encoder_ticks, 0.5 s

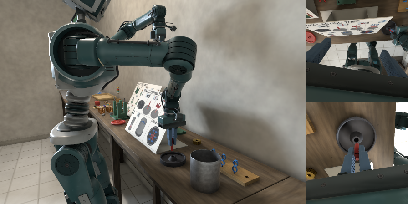R joints 88 29 -120 109 -103 62 -23, 378 -104 88, 0 0 -100, -96 -29 0, 10. L joints 132 41 -101 105 -56 98 -117, 385 159 471, 0 0 -100, 0 -100 0, 110. Torso joints 488. Base. Camera 158 -902 425, 17 97 -19, 98 -18 -2
3047,2374,685,3284,878,2749,1784,10,3546,2510,897,3238,1415,3166,722,110,488,0,0,2048

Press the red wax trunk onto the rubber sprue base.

3017,2368,674,3252,857,2727,1773,0,3546,2511,898,3239,1415,3166,722,110,488,0,0,2048
